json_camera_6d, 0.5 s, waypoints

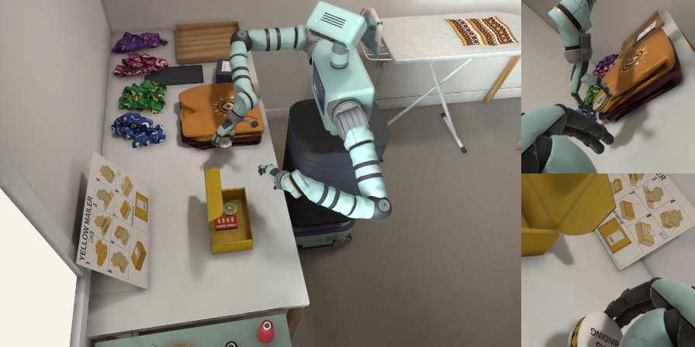R -142 -122 1604, -4 59 81, -88 37 -31, 45, tips 13 11 105, 18 68 105, 3 68 105. L 32 23 1466, -20 40 89, 60 78 -21, 60, tips 13 -3 104, 18 -75 106, 3 -76 105. Base. Camera 1368, 4 -59 -81
{"right": {"position": [-0.142, -0.122, 1.604], "rotation": [0.480, 0.723, -0.497, -0.876, 0.366, -0.313], "gripper": 0.045, "thumb": [0.013, 0.011, 0.105], "index": [0.018, 0.068, 0.105], "middle": [0.003, 0.068, 0.105]}, "left": {"position": [0.032, 0.023, 1.466], "rotation": [0.777, -0.488, 0.397, 0.595, 0.775, -0.211], "gripper": 0.060, "thumb": [0.013, -0.003, 0.104], "index": [0.018, -0.075, 0.106], "middle": [0.003, -0.076, 0.105]}, "base": [0.000, 0.000, 0.000]}

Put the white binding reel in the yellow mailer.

{"right": {"position": [-0.143, -0.122, 1.604], "rotation": [0.480, 0.723, -0.497, -0.876, 0.367, -0.313], "gripper": 0.030, "thumb": [0.014, 0.035, 0.100], "index": [0.017, 0.052, 0.102], "middle": [0.004, 0.057, 0.103]}, "left": {"position": [0.031, 0.023, 1.466], "rotation": [0.777, -0.488, 0.397, 0.595, 0.775, -0.213], "gripper": 0.060, "thumb": [0.012, -0.003, 0.104], "index": [0.018, -0.076, 0.106], "middle": [0.003, -0.076, 0.105]}, "base": [-0.004, 0.155, 0.000]}
